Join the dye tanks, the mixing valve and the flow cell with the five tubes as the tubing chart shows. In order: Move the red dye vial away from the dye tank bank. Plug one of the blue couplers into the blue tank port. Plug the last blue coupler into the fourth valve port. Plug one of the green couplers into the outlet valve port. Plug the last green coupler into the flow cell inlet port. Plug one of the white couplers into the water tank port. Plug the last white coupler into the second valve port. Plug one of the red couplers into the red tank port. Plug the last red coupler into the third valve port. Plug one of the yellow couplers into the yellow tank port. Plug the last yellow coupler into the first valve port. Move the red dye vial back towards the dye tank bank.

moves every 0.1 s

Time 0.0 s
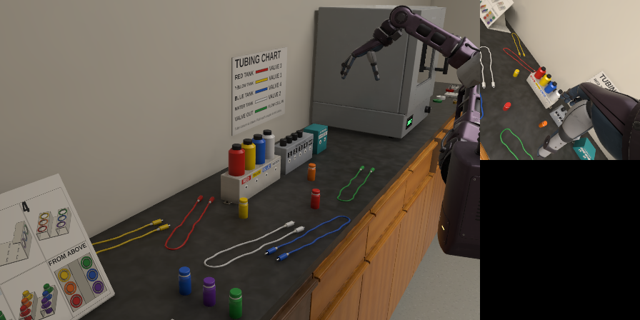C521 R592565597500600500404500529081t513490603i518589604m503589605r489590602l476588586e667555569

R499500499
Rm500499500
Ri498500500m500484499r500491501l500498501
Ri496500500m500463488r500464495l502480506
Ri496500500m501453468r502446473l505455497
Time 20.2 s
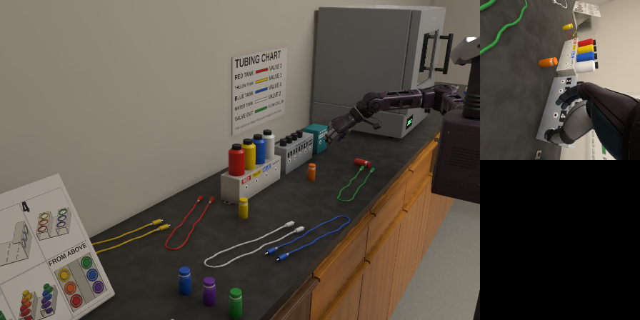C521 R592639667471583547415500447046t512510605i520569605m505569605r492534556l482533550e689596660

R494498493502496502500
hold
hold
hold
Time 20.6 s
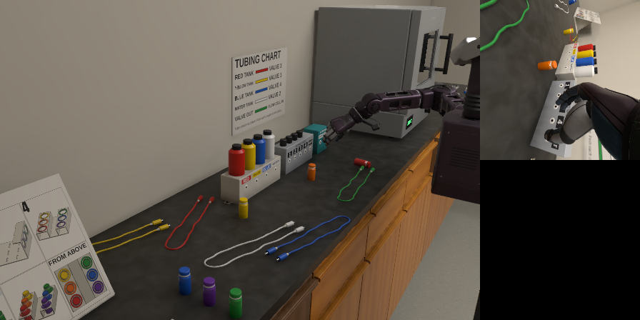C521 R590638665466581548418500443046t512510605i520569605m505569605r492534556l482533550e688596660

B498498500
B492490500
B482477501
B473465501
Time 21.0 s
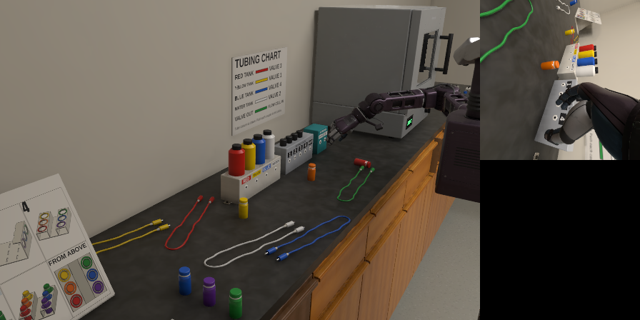C521 R596638667467581548418500442046t512510605i520569605m505569605r492534556l482533550e693596662

R507499501 B467458501
B464454501
B465455501
B469460501
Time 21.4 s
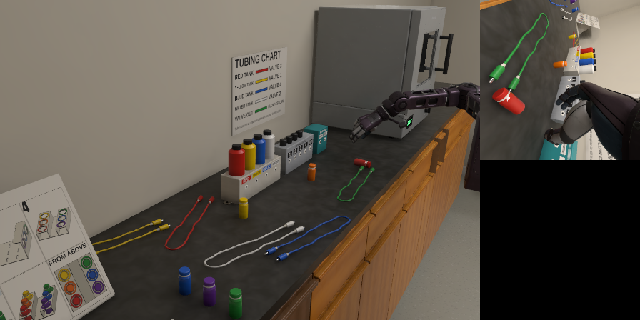C521 R620638674466581547418499442046t512510605i520569605m505569605r492534556l482533550e715596668

B476469501
B485480501
hold
hold
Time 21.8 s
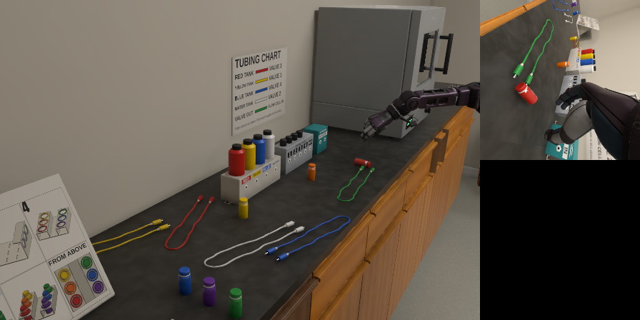C521 R628638677466581547418499442046t512510605i520569605m505569605r492534556l482533550e726596672

hold
hold
hold
hold
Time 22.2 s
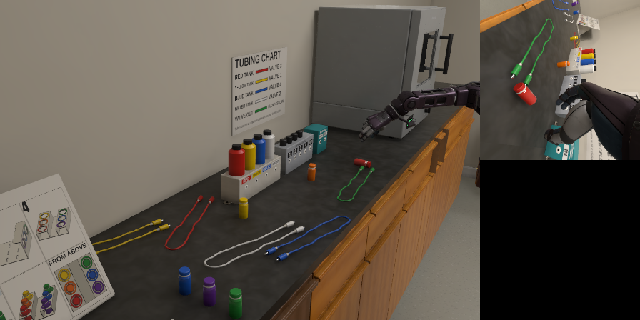C521 R627638677466581547418500442046t512510605i520569605m505569605r492534556l482533550e726596672

hold
hold
R499508494502496502500
R498516490505492503500
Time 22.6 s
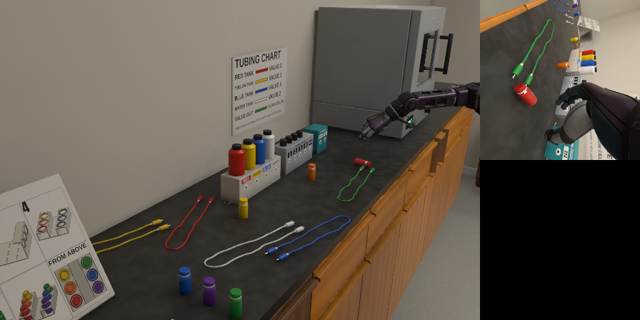C521 R627640676464580547420499440046t512510605i520569605m505569605r492534556l482533550e726596672

R498526485507489505500
R496529483508487507500
R497527484506488506500
R498520487505490505500
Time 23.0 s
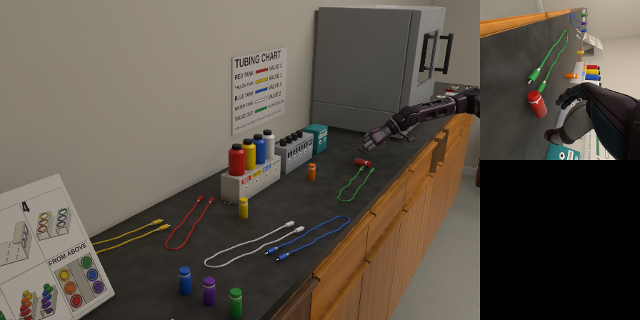C521 R625650670450573548431500428046t512510605i520569605m505569605r492534556l482533550e726601672

R499511492
hold
hold
hold
R493506498t500503500i500499500m500499500r500500499
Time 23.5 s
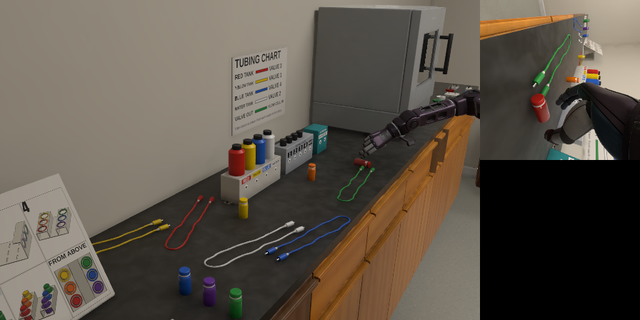C521 R625652669448571547433500426046t512510605i520569605m505569605r492534556l482533550e726602672

R487513498500499500500t501509499i500496499m500496499r500500498l501500499
R488517498t501503500i500498500m500498500r500500499
R493517499t501509499i500495500m500495499r500500499l500500498
R499516498t500497500i500500501m500499500r500500501l500500501
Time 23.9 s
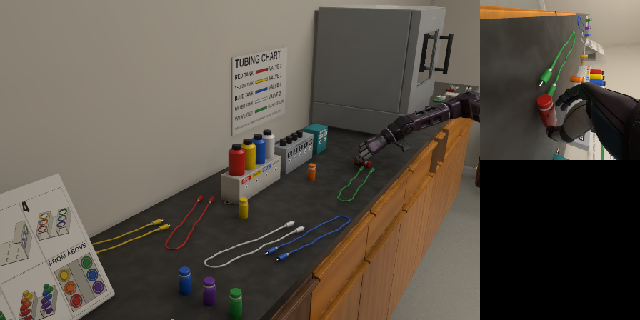C521 R621659669447571547434500425035t513517604i520565605m505565605r492534554l482533549e721605672

R501515498l500500501
R501509498i500501500
hold
hold
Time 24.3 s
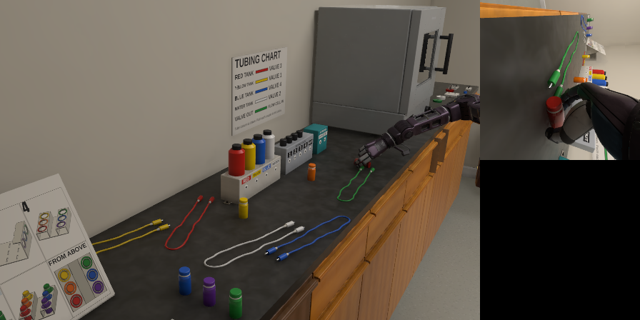C521 R621662669447571547434500425040t513513604i520565605m505565605r492534556l482533550e720607672

hold
Rt500505501i500495500m500496501
hold
Rt500505500i500495500m500496500
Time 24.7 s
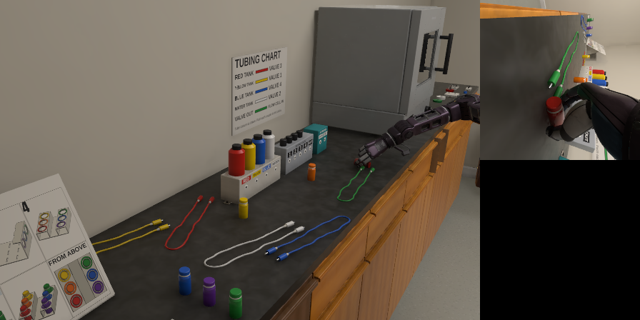C521 R621662669447571547434500425032t513517605i520561605m505562606r492534556l482533550e720607672

Rt500505500i500494500m500494500
Rt500505500i500495500
Rt500505500i500494500m500495500
Rt499500500i500494500
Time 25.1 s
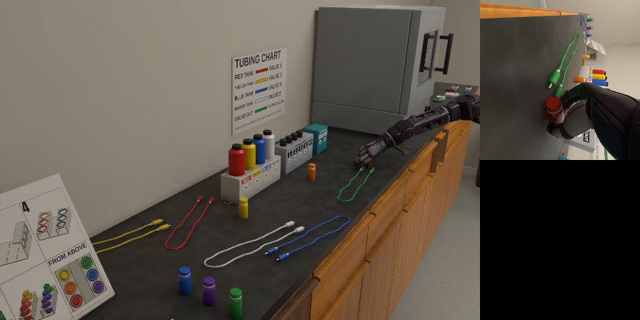C521 R621662669447571547434500425025t513520605i520556606m505557606r492534556l482533550e720607672

Rt500507498i500497499m500497499l500500499
Rt501515496i499495498m500494498r500500498l500500498
Rt502521494i499493497m500492497
Rr500500497l501500498
